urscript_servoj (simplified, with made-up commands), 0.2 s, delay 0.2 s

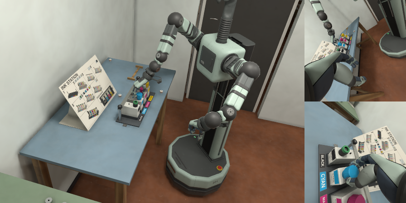R joints 132 -12 23 103 22 6 17, 548 -54 946, 0 0 -100, 100 -2 0, 32, tips 12 16 104, 21 60 105, 5 61 105, -9 36 47. L joints 137 44 -16 72 -35 -73 -98, 453 430 1011, 0 0 -100, 0 100 0, 39, tips 13 -14 105, 20 -65 105, 5 -65 105, -8 -34 56. Torso joints 758. Base. Camera 1070 1144 1864, -37 -72 -59, -91 41 7
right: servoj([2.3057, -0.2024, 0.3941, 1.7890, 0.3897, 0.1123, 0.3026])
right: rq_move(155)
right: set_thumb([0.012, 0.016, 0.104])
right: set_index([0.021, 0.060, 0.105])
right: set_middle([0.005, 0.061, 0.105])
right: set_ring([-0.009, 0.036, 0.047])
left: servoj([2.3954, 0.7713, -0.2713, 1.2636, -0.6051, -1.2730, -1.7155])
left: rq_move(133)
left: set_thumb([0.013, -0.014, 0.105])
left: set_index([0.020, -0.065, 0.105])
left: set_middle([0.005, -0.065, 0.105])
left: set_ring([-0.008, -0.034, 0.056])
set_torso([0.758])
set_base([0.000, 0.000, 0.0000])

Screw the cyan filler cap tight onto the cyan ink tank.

right: servoj([2.1340, -0.2706, 0.6453, 1.5086, 1.0169, -0.1572, 0.7522])
right: rq_move(162)
right: set_thumb([0.012, 0.015, 0.104])
right: set_middle([0.005, 0.062, 0.105])
left: servoj([2.3977, 0.7693, -0.2739, 1.2678, -0.6055, -1.2701, -1.7157])
left: rq_move(134)
set_base([0.000, 0.000, 0.0002])
